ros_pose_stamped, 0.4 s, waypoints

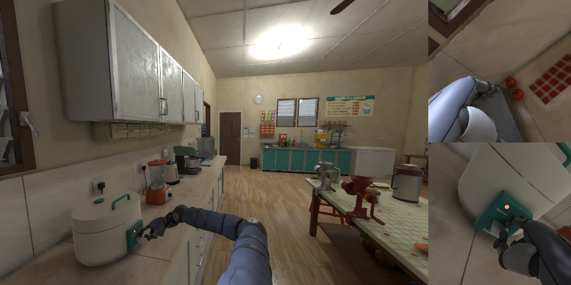R 470 -652 54, 25 -4 -97, 95 -16 25, 0, tips 33 78 94, 29 112 118, 5 40 64, -10 37 58, -22 38 54. L 612 -48 347, 0 0 -100, -100 0 0, 96, tips 15 12 123, 21 -106 124, 4 -106 125, -13 -107 122, -28 -104 102. Camera 68 -91 593, 19 -98 -11, -98 -19 0
right_pose: {position: {x: 0.4697, y: -0.6521, z: 0.0544}, orientation: {x: 0.757, y: 0.641, z: 0.082, w: 0.097}}
right_gripper: {position: 0.0000}
right_thumb: {thumb_x: 0.0326, thumb_y: 0.0784, thumb_z: 0.0942}
right_index: {index_x: 0.0289, index_y: 0.1122, index_z: 0.1182}
right_middle: {middle_x: 0.0052, middle_y: 0.0404, middle_z: 0.0639}
right_ring: {ring_x: -0.0098, ring_y: 0.0374, ring_z: 0.0583}
right_little: {little_x: -0.0222, little_y: 0.0379, little_z: 0.0541}
left_pose: {position: {x: 0.6125, y: -0.0482, z: 0.3470}, orientation: {x: 0.707, y: -0.707, z: -0.001, w: 0.000}}
left_gripper: {position: 0.0960}
left_thumb: {thumb_x: 0.0151, thumb_y: 0.0120, thumb_z: 0.1231}
left_index: {index_x: 0.0211, index_y: -0.1057, index_z: 0.1242}
left_middle: {middle_x: 0.0040, middle_y: -0.1062, middle_z: 0.1253}
left_ring: {ring_x: -0.0125, ring_y: -0.1069, ring_z: 0.1215}
left_little: {little_x: -0.0281, little_y: -0.1044, little_z: 0.1022}

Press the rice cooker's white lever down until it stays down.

right_pose: {position: {x: 0.4684, y: -0.6531, z: 0.0684}, orientation: {x: 0.757, y: 0.641, z: 0.081, w: 0.096}}
right_thumb: {thumb_x: 0.0326, thumb_y: 0.0784, thumb_z: 0.0941}
right_index: {index_x: 0.0284, index_y: 0.1110, index_z: 0.1205}
right_middle: {middle_x: 0.0052, middle_y: 0.0401, middle_z: 0.0644}
right_ring: {ring_x: -0.0099, ring_y: 0.0374, ring_z: 0.0582}
right_little: {little_x: -0.0219, little_y: 0.0377, little_z: 0.0546}
left_pose: {position: {x: 0.6119, y: -0.0478, z: 0.3475}, orientation: {x: 0.707, y: -0.707, z: 0.000, w: 0.000}}
